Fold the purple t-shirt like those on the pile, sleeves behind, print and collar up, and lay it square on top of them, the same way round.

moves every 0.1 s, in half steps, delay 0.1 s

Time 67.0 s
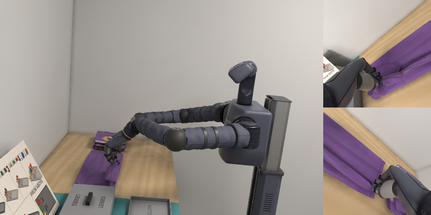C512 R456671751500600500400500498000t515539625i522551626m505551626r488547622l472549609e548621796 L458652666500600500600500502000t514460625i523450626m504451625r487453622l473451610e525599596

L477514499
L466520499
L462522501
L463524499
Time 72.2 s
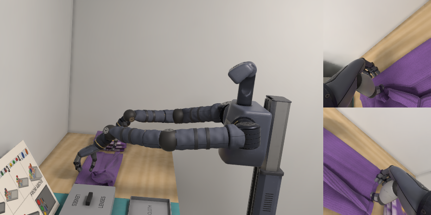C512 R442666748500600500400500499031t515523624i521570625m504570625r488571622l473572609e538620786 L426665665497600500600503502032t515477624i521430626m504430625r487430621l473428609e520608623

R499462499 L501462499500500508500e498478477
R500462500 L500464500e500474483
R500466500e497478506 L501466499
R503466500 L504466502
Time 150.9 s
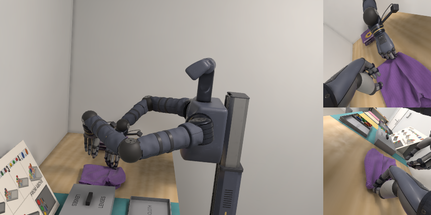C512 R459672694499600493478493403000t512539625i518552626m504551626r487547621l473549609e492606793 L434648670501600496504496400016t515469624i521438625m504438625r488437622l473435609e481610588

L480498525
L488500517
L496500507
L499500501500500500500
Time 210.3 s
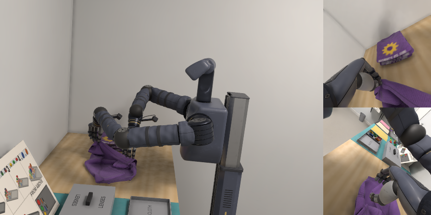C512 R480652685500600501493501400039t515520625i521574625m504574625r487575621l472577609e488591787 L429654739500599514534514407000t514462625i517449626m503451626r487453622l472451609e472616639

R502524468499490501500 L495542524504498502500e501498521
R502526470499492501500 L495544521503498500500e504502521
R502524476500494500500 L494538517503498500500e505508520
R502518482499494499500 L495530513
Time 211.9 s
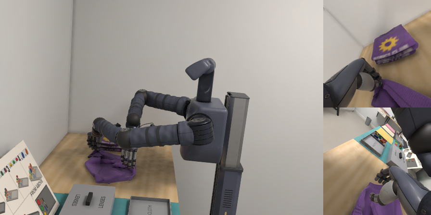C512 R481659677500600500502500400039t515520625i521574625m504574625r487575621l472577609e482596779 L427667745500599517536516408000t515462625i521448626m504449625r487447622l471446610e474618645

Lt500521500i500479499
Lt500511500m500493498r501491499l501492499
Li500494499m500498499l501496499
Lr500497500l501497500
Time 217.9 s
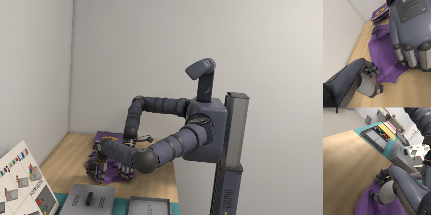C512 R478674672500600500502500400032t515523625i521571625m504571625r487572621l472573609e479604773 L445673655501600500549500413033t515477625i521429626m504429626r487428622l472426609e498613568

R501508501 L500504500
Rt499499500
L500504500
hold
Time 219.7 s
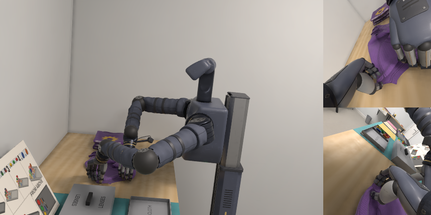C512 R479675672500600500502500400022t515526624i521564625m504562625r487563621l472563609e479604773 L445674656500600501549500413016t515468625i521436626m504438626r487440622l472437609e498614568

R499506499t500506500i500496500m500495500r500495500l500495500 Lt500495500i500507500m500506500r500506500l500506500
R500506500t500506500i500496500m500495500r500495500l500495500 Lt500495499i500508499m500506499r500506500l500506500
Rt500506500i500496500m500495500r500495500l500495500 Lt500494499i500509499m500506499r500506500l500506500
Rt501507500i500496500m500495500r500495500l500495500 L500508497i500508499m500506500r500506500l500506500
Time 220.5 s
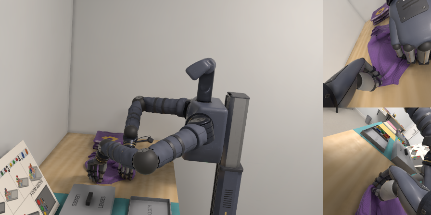C512 R479675672500600500502500400001t515536625i521554626m504549625r487551622l472551609e479604773 L445674656500600501549500413000t515462625i521446626m504451626r487453621l472450610e498614568

Rt500501500i500494499 Lt500492499
Ri500494498 Lt501489496i499508498m501504497
Rt501511497m500496498 L499506496t502482492i499512496m501506496
R499506501t502519494i499492497m501495497 Lt502474490i498517494m501508495
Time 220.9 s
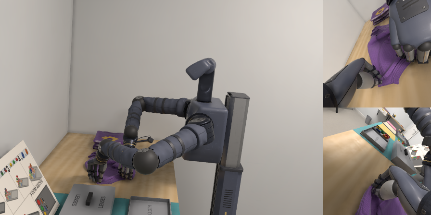C512 R479675672499600500502500400000t514535625i521551626m504548626r487547622l472549609e479605773 L445674656500600501549500413000t515459626i521446626m503451627r487453621l472451610e498614568

Rt503525490i498489495m501493496 L500506497
Rt503524491
Lm501504498
hold
hold
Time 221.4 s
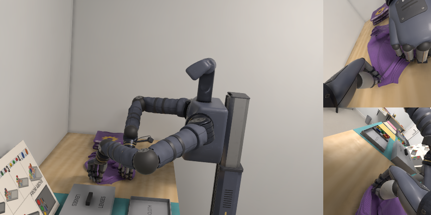C512 R479675672500600500502500400000t514537625i520552626m504549626r487547622l472549609e479605773 L445674656501600500549500413000t514456625i519444627m504455624r487453621l472451610e498614568

R499500501 L497502497
R499492501 L496494498
R496478501 L496482501499500501500
R496462501500502500500 L496466504499502501500
R496454504 L493454507499504501500
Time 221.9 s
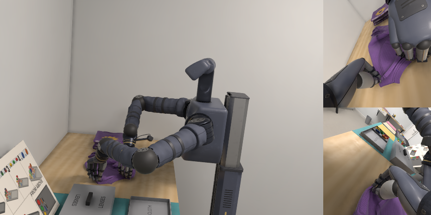C512 R478670672500600500501500400000t515537625i520552626m504548626r487547622l472549609e480602774 L444670656500600500548500412000t514456625i519444627m504455624r487453621l472451610e498612568

R494450506501504499500 L490450510501504501500
R493450507501506499500 L490452512503504500500
R491448508506506500500 L488452514504506499500
R493450510508508500500e501456499 L487452518507508502500
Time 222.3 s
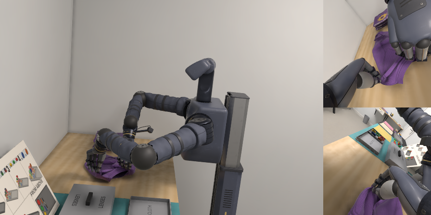C512 R477661674500600501498501400000t515537625i520552626m504548626r487547622l472549609e480598775 L443661658500600501546501411000t514456625i519444627m504455624r487453621l472451610e496610569

R493452510508508500500e503452500 L487452521510508502500
R490454512511510500500e503456497 L485454525511510500500
R488454514513510502500 L485454528513510502500
R490460515513510502500 L485460528513510502500
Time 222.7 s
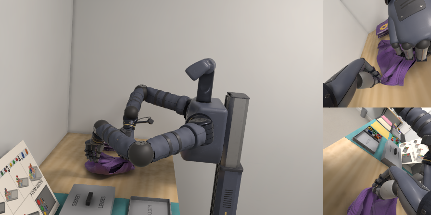C512 R475650677500600509491508401000t515537625i520552626m504548626r487547622l472549609e481588775 L439651663500600508539508408000t514456625i519444627m504455624r487453621l472451610e493608571

R493468513513510502500 L485466525513510502500
R494478508510508502500 L491476520511508500500
R494486506506504500500 L494486511
L497494506503502500500
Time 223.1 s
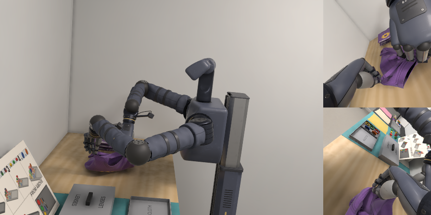C512 R473644679500599516485516402000t515537625i520552626m504548626r487547622l472549609e481581774 L437644668500599516533516407000t514455625i519444627m504455624r487453621l472451610e491608574

hold
hold
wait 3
R498492504503502500500 L498492507
R496482510504504502500 L495484515504502502500
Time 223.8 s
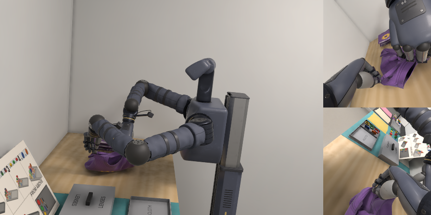C512 R473643680500598517484517403000t515537625i520552626m504548626r487547622l472549609e482581774 L437643669500599517533516407000t514455625i519444627m504455624r487453621l472451610e490608575

R491468520508506503500 L489468529508506503500e483492519
R488456528511508503500 L485458539510508502500e475490529
R487450532511510503500 L483450546511510503500e471490536
R485448534513510505500 L483448549513510505500e472494538
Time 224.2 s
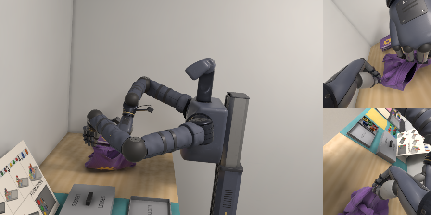C512 R470636685499597523479523405000t515537625i520552626m504548626r487547622l472549609e483576775 L434636676499597523528522407000t514455625i519444627m504455624r487453621l472451610e487607578

R485448534513510505500 L482446551513510505500e472494540
R487448532514510503500 L482448548513510505500e474490539
R487450532513510502500 L483450546513510502500e475492540
R487452529513510502500 L483452543513508502500
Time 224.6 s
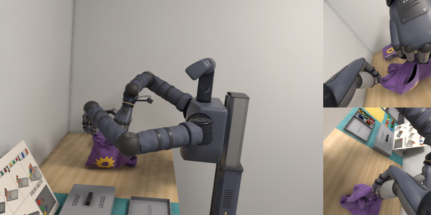C512 R467624693499594533471531410000t515537625i520552626m504548626r487547622l472549609e488567777 L430624688499594533519532407000t514455625i519444627m504455624r487453621l472451610e480605589

R488462522510506502500 L488464534508506503500
R494478514506504500500 L492478521504504502500
R497490506 L496490510503502500500
hold
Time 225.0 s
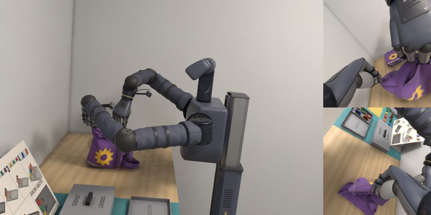C512 R465618697500593537467535412000t515537625i520552626m504548626r487547622l472549609e489564778 L428618693499593537516536408000t514455625i519444627m504455624r487453621l472451610e477604594

R500500500501500501500
hold
hold
hold
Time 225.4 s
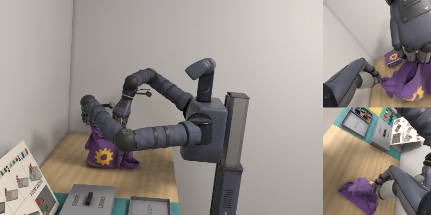C512 R465618697499593538467536413000t515537625i520552626m504548626r487547622l472549609e490564778 L428618693499593537516537408000t514455625i519444627m504455624r487453621l472451610e477604594

hold
R500498500
R501492499e501490499 L503492500
R501480499e501478499 L503480500e500480500
R500468500e501466499 L500466500e500466500
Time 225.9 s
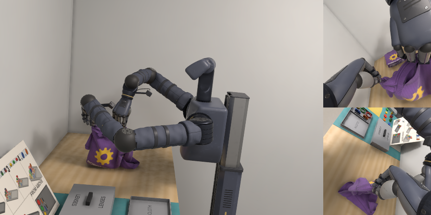C512 R465617697499593538467536413000t515537625i520552626m504548626r487547622l472549609e490563778 L428617693499593537516537408000t514455625i519444627m504455624r487453621l472451610e477604594

R500456500e500460500 L500456500e500458500
R500448500e501454499 L501446501e499454501
R501450499e501454499 L500448500e499454501
R503456500e500458500 L500456500e500458500
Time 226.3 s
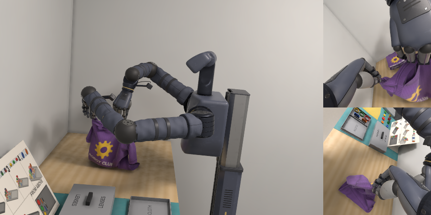C512 R465606697499593538467536413000t515537625i520552626m504548626r487547622l472549609e490552777 L428606693499593537516537408000t514455625i519444627m504455624r487453621l472451610e477593594

R500458500e500458500 L500460500e500458500
R500458500e500458500 L500458500e500458500
R500458500e500458500 L500458500e500458500
R500458500e500458500 L501458499e500460500
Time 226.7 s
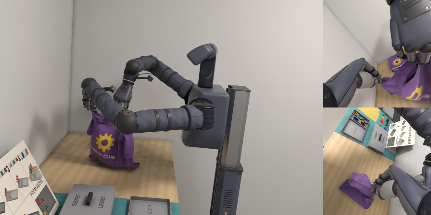C512 R465598697499593538467536413000t515537625i520552626m504548626r487547622l472549609e490545777 L428598693499593537516537408000t514455625i519444627m504455624r487453621l472451610e477586594

R500460500e500460500 L503460500e500460500
R500462500e500462500 L500462500e500460500
R500462500e500462500 L500462500e500462500
R500462500e500462500 L500462500e500462500
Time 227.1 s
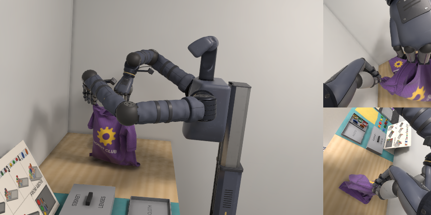C512 R465588697499593538467536413000t515537625i520552626m504548626r487547622l472549609e490535777 L428588693499593537516537408000t514455625i519444627m504455624r487453621l472451610e477575594

R503462500e500462500 L501462501e500462500
R503464500e499462501 L500464500e500464500
R500472500e499464501 L500472500e501466499
R500486500e499478501 L500486500
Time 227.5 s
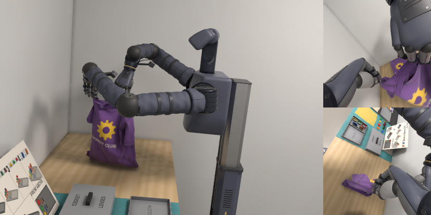C512 R465581697499593538467536413000t515537625i520552626m504548626r487547622l472549609e490528777 L428581693499593537516537408000t514455625i519444627m504455624r487453621l472451610e477569594

hold
hold
hold
R500498500
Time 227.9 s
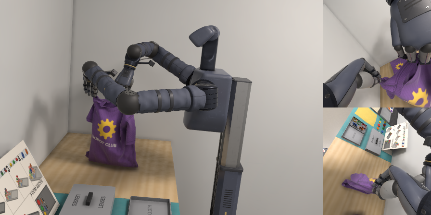C512 R465581697499593538467536413000t515537625i520552626m504548626r487547622l472549609e490526778 L428581693499593537516537408000t514455625i519444627m504455624r487453621l472451610e477566594

hold
hold
hold
hold
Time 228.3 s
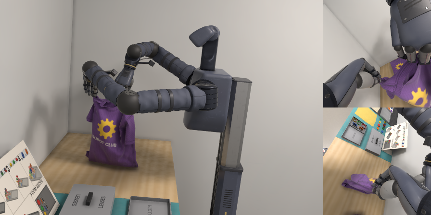C512 R465580697499593538467536413000t515537625i520552626m504548626r487547622l472549609e490526777 L428580693499593537516537408000t514455625i519444627m504455624r487453621l472451610e477566594

R498494504 L500494503
R498488510503500500500 L500488508501500501500
R497476517 L497476520504502502500
R495466524504502502500 L494466528507502502500
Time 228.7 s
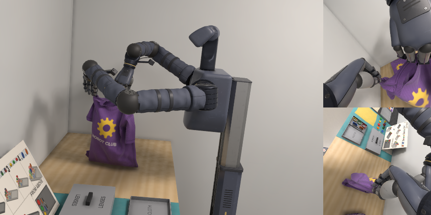C512 R465578699499592539467537413000t515537625i520552626m504548626r487547622l472549609e491525778 L427578695499592539515538409000t514455625i519444627m504455624r487453621l472451610e476566596

R492458532507504502500 L491458534507502502500
R491452537508504503500 L491452539507504502500
R489446538508502503500 L491448542508504503500
R491446539510502502500e522476509 L489446544510502502500
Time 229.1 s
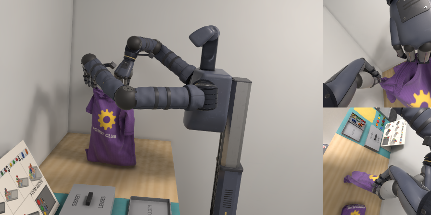C512 R463569705499590543465540415000t515537625i520552626m504548626r487547622l472549609e493523780 L426569703499590543513543411000t514455625i519444627m504455624r487453621l472451610e474563601

R489446541510504502500e522474506 L489446544510502502500
R489446541510504502500 L491446542508502503500
R491446539510502502500 L491446542508502503500
R489448538510502502500 L488448542510504502500
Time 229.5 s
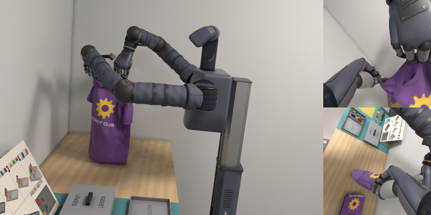C512 R461556715499587550462546420000t515537625i520552626m504548626r487547622l472549609e499517783 L423556713499587549510549414000t514455625i519444627m504455624r487453621l472451610e471558614

R489448538510504502500 L488446542511504503500
R489448538510504502500 L488450542510502502500e496468548
R491454534507502502500 L492454538508502503500e499472542
R495462527506500500500 L495462530507502502500e501478535
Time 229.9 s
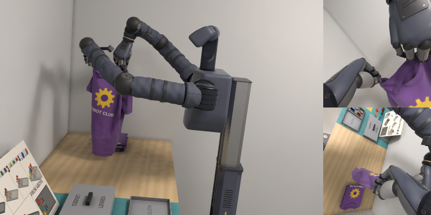C512 R458547723499584555460550423000t515537625i520552626m504548626r487547622l472549609e501515783 L421547722499584555508555417000t514455625i519444627m504455624r487453621l472451610e470554622

R497474517506500500500 L497474520e501486527
R496484510 L494484511503500500500
R497492503
hold
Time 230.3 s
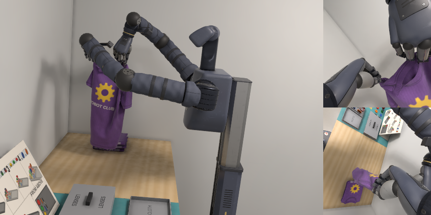C512 R458542726499582557460552424000t515537625i520552626m504548626r487547622l472549609e502513783 L420542726499582557507557418000t514455625i519444627m504455624r487453621l472451610e470550629

L503498500
hold
R501500501
L500500500
